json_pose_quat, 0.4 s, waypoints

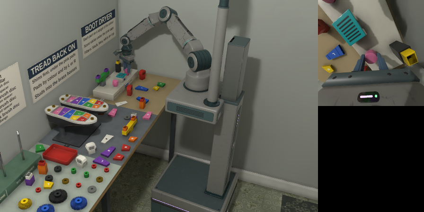R 638 -182 89, 1 1 -100, 91 -40 1, 35. Base. Camera -484 1774 1174, 35 -78 -52, -91 -42 3
{"arm": {"position": [0.638, -0.182, 0.089], "rotation": [0.001, -0.838, -0.546, -0.007], "gripper": 0.035}, "base": [0.000, 0.000, 0.000]}

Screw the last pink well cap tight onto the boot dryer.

{"arm": {"position": [0.637, -0.182, 0.089], "rotation": [0.004, -0.994, -0.112, 0.001], "gripper": 0.029}}
